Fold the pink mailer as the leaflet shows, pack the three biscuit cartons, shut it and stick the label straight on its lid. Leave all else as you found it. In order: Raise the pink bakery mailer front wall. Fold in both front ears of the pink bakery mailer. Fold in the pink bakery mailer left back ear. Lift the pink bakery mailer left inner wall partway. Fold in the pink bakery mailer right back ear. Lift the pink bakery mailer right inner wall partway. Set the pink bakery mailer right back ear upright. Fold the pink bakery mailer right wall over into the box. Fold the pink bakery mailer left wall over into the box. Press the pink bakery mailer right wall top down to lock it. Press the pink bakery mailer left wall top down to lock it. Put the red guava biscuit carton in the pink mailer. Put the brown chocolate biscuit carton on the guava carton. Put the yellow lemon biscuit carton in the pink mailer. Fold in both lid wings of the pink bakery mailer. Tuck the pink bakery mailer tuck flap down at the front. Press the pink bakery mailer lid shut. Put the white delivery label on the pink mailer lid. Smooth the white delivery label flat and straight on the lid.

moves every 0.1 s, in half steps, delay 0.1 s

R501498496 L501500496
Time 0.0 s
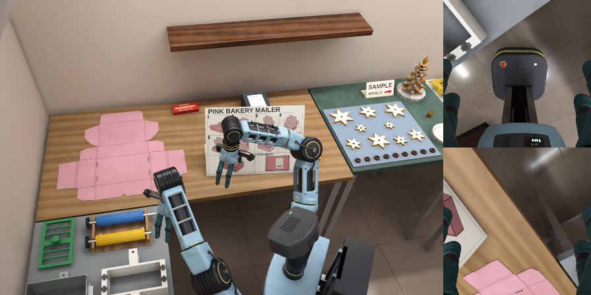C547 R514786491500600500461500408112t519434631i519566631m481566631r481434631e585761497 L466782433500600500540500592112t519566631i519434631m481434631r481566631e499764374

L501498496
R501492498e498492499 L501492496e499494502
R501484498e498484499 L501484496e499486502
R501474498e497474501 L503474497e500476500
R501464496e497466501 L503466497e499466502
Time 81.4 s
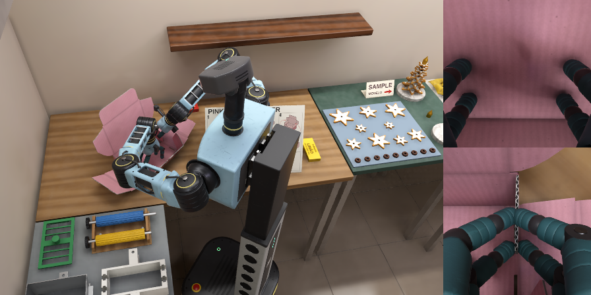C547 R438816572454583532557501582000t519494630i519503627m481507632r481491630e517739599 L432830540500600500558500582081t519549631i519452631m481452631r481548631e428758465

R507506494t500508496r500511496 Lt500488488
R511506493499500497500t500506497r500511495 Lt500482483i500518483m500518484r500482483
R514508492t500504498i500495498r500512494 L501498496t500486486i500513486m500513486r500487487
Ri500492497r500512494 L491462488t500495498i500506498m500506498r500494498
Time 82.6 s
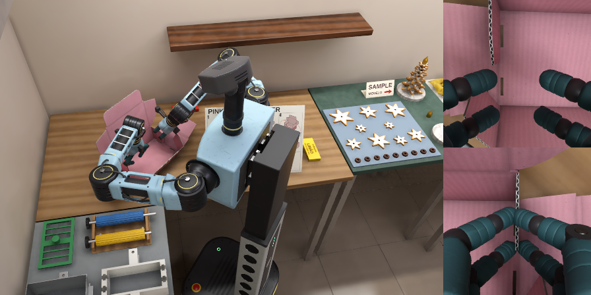C547 R440816571455583532557500582000t519493630i519503627m481508632r481492630e517739599 L413811522483598512557500582031t519524610i519477610m481477610r481523610e415746440

L471560464
L487572483
L496576492
L501560498
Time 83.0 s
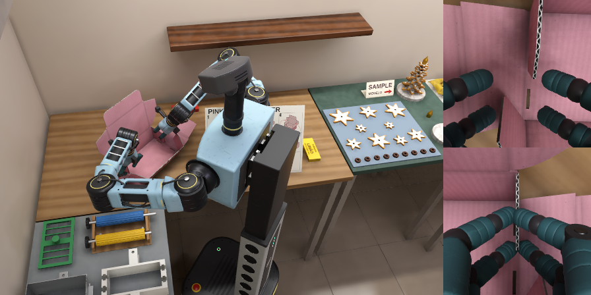C547 R440816571455583532557500582000t519493630i519503627m481508632r481493630e517739599 L409820518483598512557500582036t519526610i519474610m481474611r481526611e415749436

R501504498
hold
hold
hold
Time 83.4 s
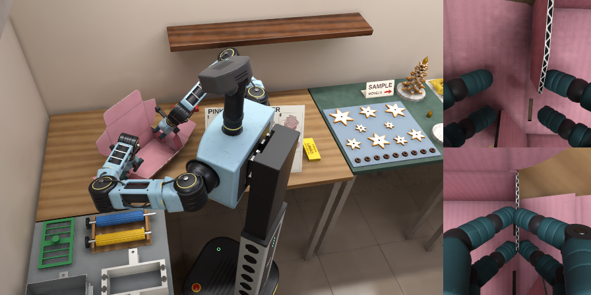C547 R440816571455583532557500582000t519493630i519503627m481508632r481493630e517739599 L409826518483598512557500582036t519526610i519474610m481474611r481526611e416752437

L501500498
Lt500496499i500503499m500503499r500497499
L503502497502504501500
L505504498502506501500i500503499
L507504498t500494499i500503499m500502499r500497499
L508502503i500506499m500506499r500494499
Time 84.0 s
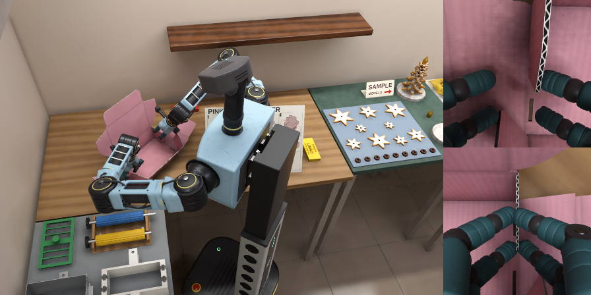C547 R440816571455583532557500582000t519493630i519503627m481508632r481493630e517739599 L409826518483598513559500581029t519522609i519477610m481476610r481523610e416753437

L507502505t500495499
L506500507t500495500i500505500r500495500
L505500508t500495500i500505500m500505500r500495500
L505500510t500495500i500505500m500505500r500495500
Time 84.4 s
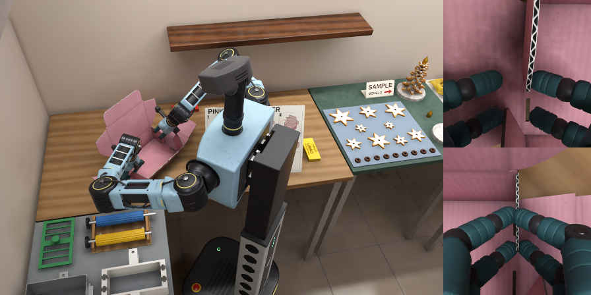C547 R440816571455583532557500582000t519493630i519503627m481508632r481493630e517739599 L410827519483598513559500581018t519516609i519482609m481481609r481518609e416753437

L503500510t500495500i500505500m500505500r500495500
L504500508t500495500i500505500m500505500r500495500
L502500505t500495500i500505500m500505500r500495500
L502500505t500495500i500505500m500505500r500495500
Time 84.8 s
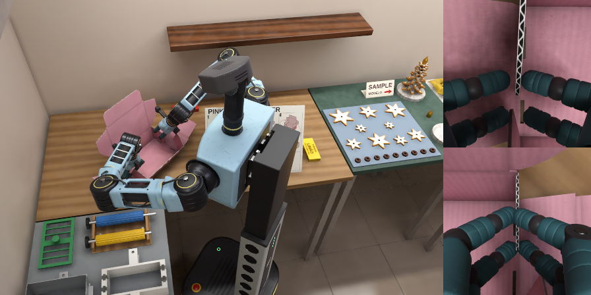C547 R440816571455583532557500582000t519493630i519503627m481508632r481493630e517739599 L411827520483598513559500581005t519509609i519488609m481487609r481512609e417753439

L503498503t500495500i500505500m500505500r500495500
Li500503500m500505500r500495500
L502498501t500501500i500499500m500505500r500495500
Lt500499499i500503498m500502499r500499499
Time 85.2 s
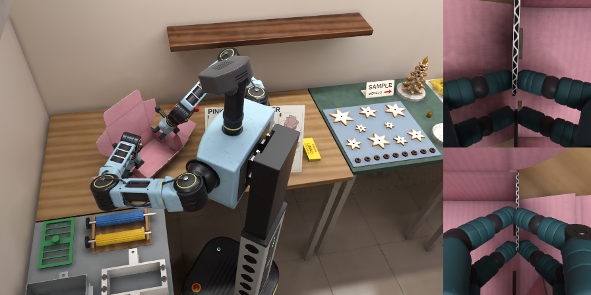C547 R440816571455583532557500582000t519493630i519503627m481508632r481493630e517739599 L411827521483598513559500581000t519506610i519490610m481491610r481507610e417753440

Lt500497497i500505496m500504496r500497497
Lt500495496i500508494m500506494r500495494
Li500507495
Lr500495496
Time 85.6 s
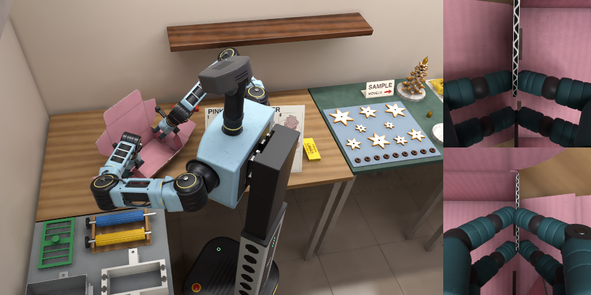C547 R440816571455583532557500582000t519493630i519503627m481508632r481493630e517739599 L411827521483598513559500581000t519506608i519491609m481492609r481507608e417753440

Lt500496498
Rt500497500i500505501m500504500r500492502
R501502498t500466501i500522492m500536500r500463502
R501500498t500464501i500525486
R500492500t500472500i500523492m500527499r500474500
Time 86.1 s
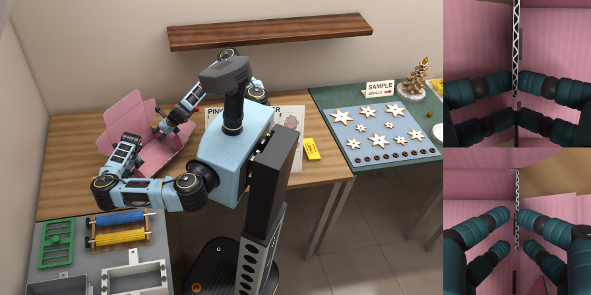C547 R440817571455584531557500582019t519477632i519512625m481522633r481477633e517739599 L411827521483598513559500581000t519505609i519491609m481492609r481507608e417753440

R501482498t500495498i500516508m500502497r500498497
R503464499t500497496i500516508m500504495r500496495
R503444499t500507486i500497490m500490481r500510481e510472502
R500430500t500510482i500494486r500508482e512468502
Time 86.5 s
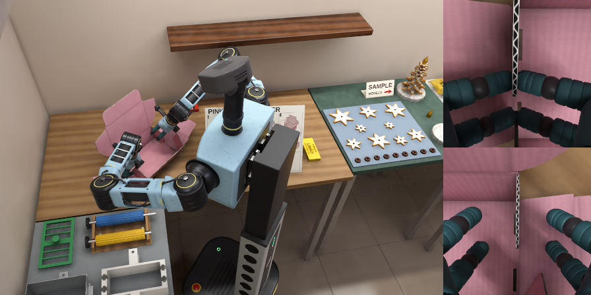C547 R440812571455584531557500582057t519461627i519534624m481537627r481463627e518737600 L411827521483598513559500581000t519505609i519491609m481492609r481507608e417753440

R504426501498500499500t500512484m500491484r500510484e516466502
R524448515481498495500t500508489i500495492m500493490r500507490
R553478534459494489500t500503496i500499497m500498496r500503496
R579506552439490486500t500502497i500498497m500498497r500502497 L503500499
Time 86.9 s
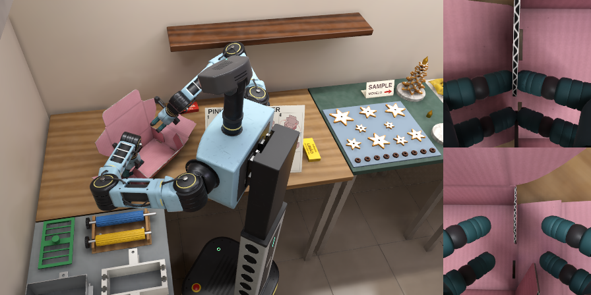C547 R443804573457587524556505583035t519474610i519525610m481526611r481474611e527733601 L411827521483598513559500581000t519505609i519491609m481492609r481507608e417753440

R593516561429486485500t500502499i500498499m500498499r500502499
R596520565424486485500t500507496i500491495m500490495r500510495
R594520564424486487500t500501499i500498499m500498499r500502499
R592524570431488490500i500501500
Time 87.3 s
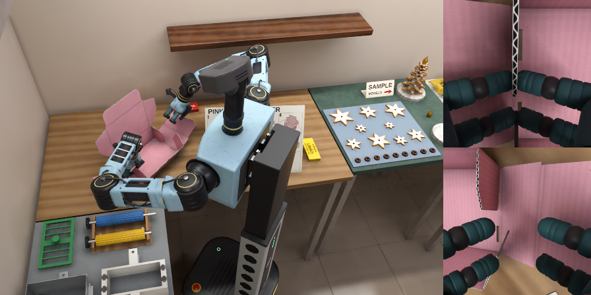C547 R456806581465593490552528580027t519478608i519521608m481522609r481478609e546736602 L411827521483598513559500581000t519505609i519491609m481492609r481507608e417753440

R590530580441490493500r500496501
R589544590457494495500t500499501
R584560597473496499500
R565588577487498502500m500501500
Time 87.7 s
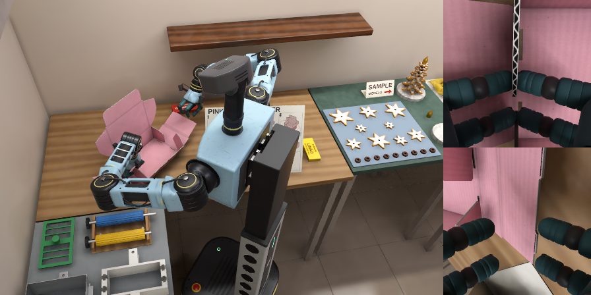C547 R472813596470586459550551570032t519476609i519524609m481523609r481476609e558739599 L411827521483598513559500581000t519505609i519491609m481492609r481507608e417753440

R542612549
R521598523
R510562508
hold
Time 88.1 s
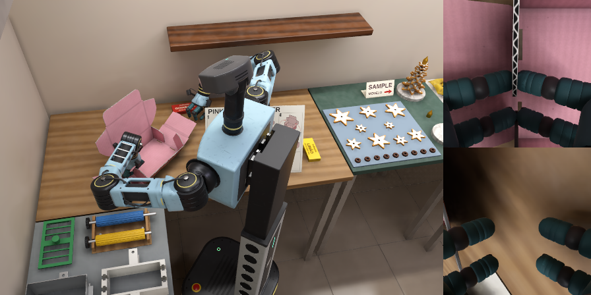C547 R477827602469584456549554569032t519476609i519524609m481524609r481476609e555741600 L411827521483598513559500581000t519505609i519491609m481492609r481507608e417753440

hold
R501502496
hold
R493496491495500502500
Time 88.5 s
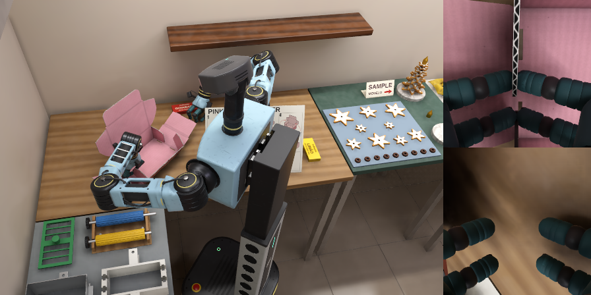C547 R477829602469585457549553569032t519476609i519524609m481524609r481476609e554742600 L411827521483598513559500581000t519505609i519491609m481492609r481507608e417753440

R479490475483500511500 L501500498
R468480460474500518500
R461464450473500520500
R459454443476500519500e492494504
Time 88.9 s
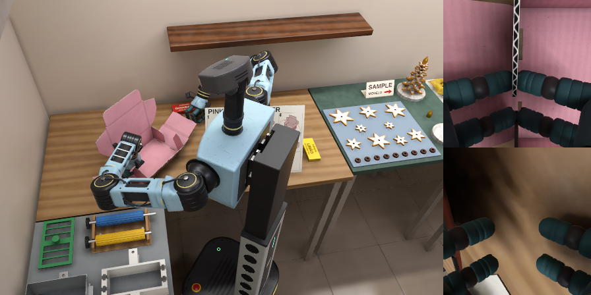C547 R474828598465579450546562564032t519476609i519524609m481524609r481476609e553743600 L411827521483598513559500581000t519505609i519491609m481492609r481507608e417753440

R455454437479500516500 L501500496
R453464432483500513500
R452482427486500508500
R452494427491500507500
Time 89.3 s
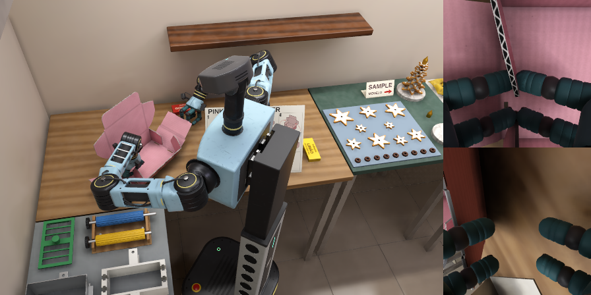C547 R465820587458569441540573556032t519476609i519524609m481524609r481477608e551742601 L411827521483598513559500581000t519506609i519491609m481492609r481507608e417753440

R453502430494500504500r500499502
R454502432497500503500
R458494440497502503500 L501502498
R463486444497500503500 L501508498
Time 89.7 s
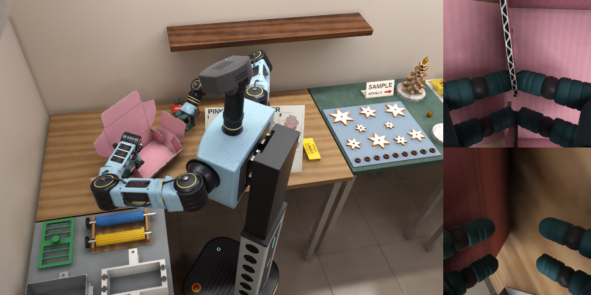C547 R459821578457566438538575554032t519476609i519524609m481524609r481476609e547743601 L411827521483598513559500581000t519505609i519491609m481492609r481507608e417753440

R464482446 L501524498
R467484450499500502500 L501538498
R473488463 L499550497
R479494471503500499500 L494554498t500496498i500505499m500504498
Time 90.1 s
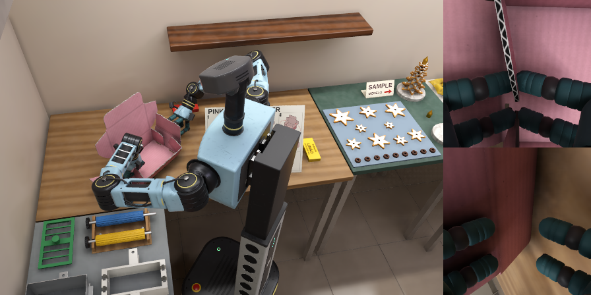C547 R453818569456564438537577552032t519476609i519524609m481524609r481475610e542743602 L411830522482598513559500581000t519506608i519492607m481492608r481507608e417755441

R480496473505500498500 L494548498
R479498471506500496500 L497540497
R479498469508500495500t500499500 L499528496
R481500470508500495500e470488502 L499520496i500506497m500505497
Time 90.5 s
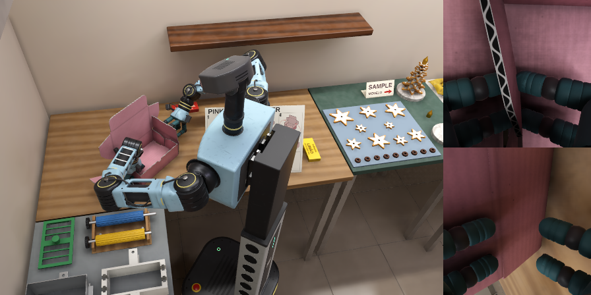C547 R450818566457566439538575554031t519477609i519524609m481524609r481476609e540743602 L410835522483598513559500581000t519505608i519492608m481492608r481507608e418757442

Re474488501
Rt500498501
Rt500497502
Rt500497503
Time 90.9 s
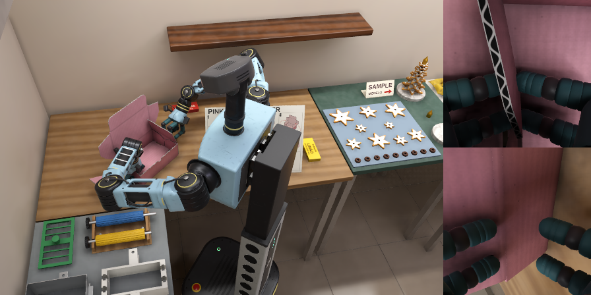C547 R449818564457569441540573556030t519478607i519524609m481524609r481477608e537741602 L410835522483598513559500581000t519505608i519492607m481492607r481507607e418757442

Rr500498501
Rt500496503
R502496490503502497500r500497501 L499520496
R507490488501506496500t500495503 L500524494
R504490482501506498500t500495504r500497502
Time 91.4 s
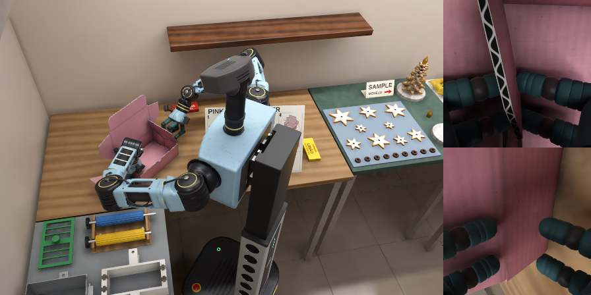C547 R449817564457569442540572556030t519478608i519524609m481524609r481477608e537741602 L410835522483598513559500581000t519505608i519492607m481492607r481506607e418758442

R497496480t500495504
R491504478503500499500t499495503
R486508476503500497500t499494503r500497502 L501524496
R486512476506498496500
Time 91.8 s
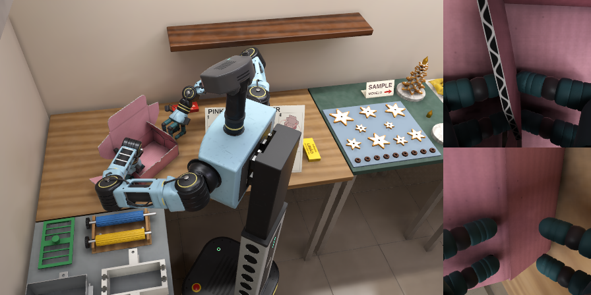C547 R449817562456569443542572555030t518478608i519524609m481524609r481477608e538740602 L410835522483598513559500581000t519505608i519492607m481492606r481506606e418758442

R484512479506498496500t500493504
R488512485506498496500r500497502
Rt501495503
Rr500501499
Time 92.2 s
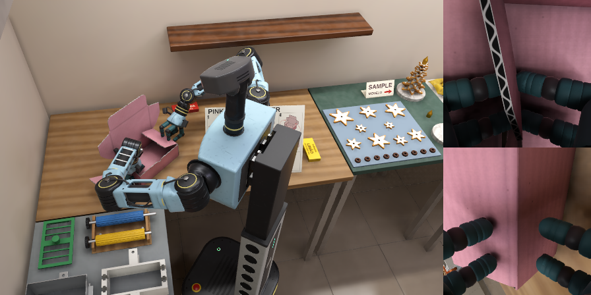C547 R448818559457571444543570557034t517474611i519524609m481524609r481474611e535739602 L410835522483598513559500581000t519505608i519492606m481492606r481506606e418758442

Rt501497501
R499504497501500498500t501498501
Rr500501499
R499506496504500495500t500499500
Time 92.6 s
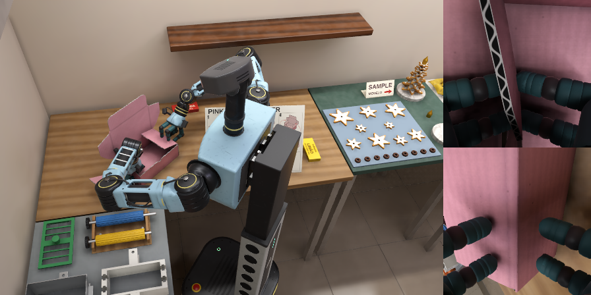C547 R447818559457572445543570557035t519473611i519524609m481524609r481475609e535739602 L410835522483598513559500581000t519505608i519492606m481492606r481506606e418758442

R499508491512502490500t500500499r500501500e481486499
R498512487521502482500e467480498
R497518486528502476500t500501499e453476495
R495524490537502475500e441478493
